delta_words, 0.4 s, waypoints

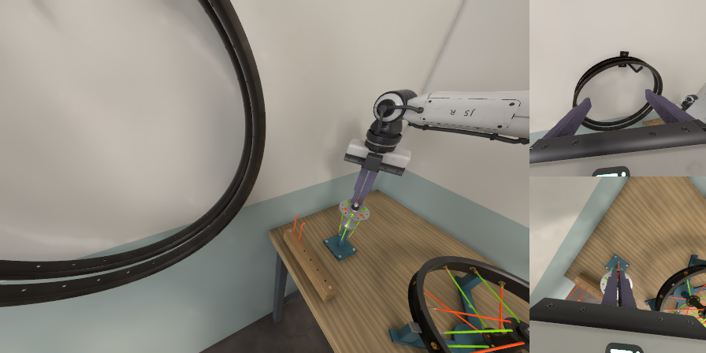R 273 346 389, 0 100 0, 81 0 -58, 4. L -289 -173 -71, -9 34 94, 95 -26 18, 128. Base. Head 3 34. Camera 1391, 0 57 82, 100 0 0

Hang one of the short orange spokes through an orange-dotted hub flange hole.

R down 4 open 14 B500500500
